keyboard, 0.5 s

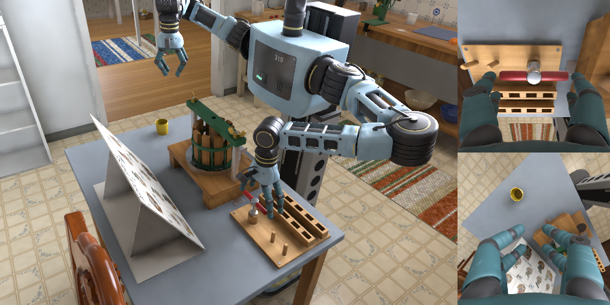R -180 442 1084, 0 100 -1, 100 0 -5, 25, tips 19 -21 131, 19 21 131, -19 21 131, -19 -20 131. L 116 650 676, -1 100 0, -56 0 83, 112, tips 18 66 131, 19 -66 131, -19 -65 131, -19 65 131. Base. Camera 734, 2 59 81, 100 -4 0

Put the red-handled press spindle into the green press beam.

L> x20 thumb 1 -11 0 index 0 11 1 middle 0 13 -1 ring 0 -13 0
